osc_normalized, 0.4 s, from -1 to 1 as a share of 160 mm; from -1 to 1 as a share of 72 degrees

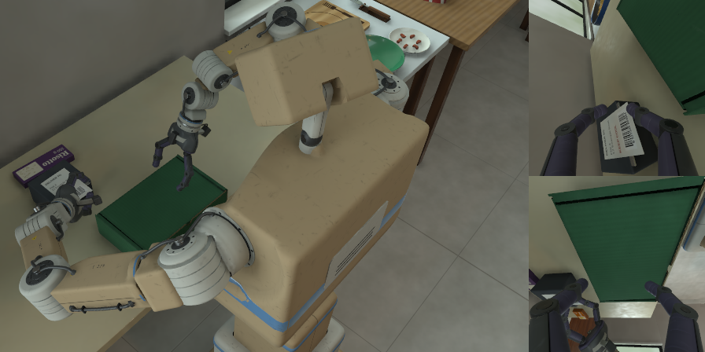R 422 -22 146, 7 42 -90, -99 13 -2, 83, tips 0 -51 146, 0 49 146. L 565 130 106, 46 -73 -50, -56 19 -81, 27, tips 0 22 146, 0 -22 147. Base. Camera -351 653 1310, 38 -54 -75, -76 -64 7

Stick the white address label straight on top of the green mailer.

[0.416, -0.171, 0.030, -0.007, -0.121, 0.020, -0.33, 0.000, 0.000, 0.000, 0.000, 0.000, 0.000, -0.113, 0.122, -0.110, -0.108, -0.032, 0.064, 0.56, 0.000, 0.000, 0.000, 0.000, 0.000, 0.000, 0.000, 0.000, 0.000]
